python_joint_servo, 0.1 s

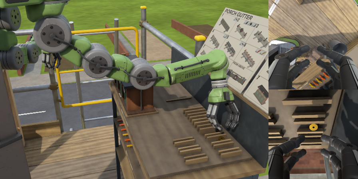R joints 31 50 5 45 114 122 135, 538 -594 95, -22 -35 -91, 85 -53 0, 34, tips 19 -25 147, 18 25 146, -18 25 146, -18 -25 146. L joints 40 -10 76 44 124 143 -86, 420 478 112, 0 0 -100, 99 17 0, 15, tips 18 15 146, 18 -16 146, -18 -16 146, -18 15 147. Torso joints 764. Base. Camera -339 -980 685, 64 64 -43, 70 -72 -2
right.servo_j([0.545, 0.869, 0.086, 0.778, 1.981, 2.131, 2.351])
right.gripper.move(0.034)
right.move_thumb(0.019, -0.025, 0.147)
right.move_index(0.018, 0.025, 0.146)
right.move_middle(-0.018, 0.025, 0.146)
right.move_ring(-0.018, -0.025, 0.146)
left.servo_j([0.701, -0.170, 1.331, 0.769, 2.163, 2.496, -1.509])
left.gripper.move(0.015)
left.move_thumb(0.018, 0.015, 0.146)
left.move_index(0.018, -0.016, 0.146)
left.move_middle(-0.018, -0.016, 0.146)
left.move_ring(-0.018, 0.015, 0.147)
torso.move(0.764)
base.move(0.000, 0.000, 0.000)

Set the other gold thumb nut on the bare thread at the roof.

right.servo_j([0.544, 0.871, 0.095, 0.786, 1.963, 2.160, 2.327])
right.move_ring(-0.018, -0.025, 0.147)
left.servo_j([0.700, -0.169, 1.358, 0.753, 2.145, 2.519, -1.526])
left.move_index(0.018, -0.016, 0.147)
left.move_middle(-0.018, -0.016, 0.147)
left.move_ring(-0.018, 0.016, 0.147)
torso.move(0.736)
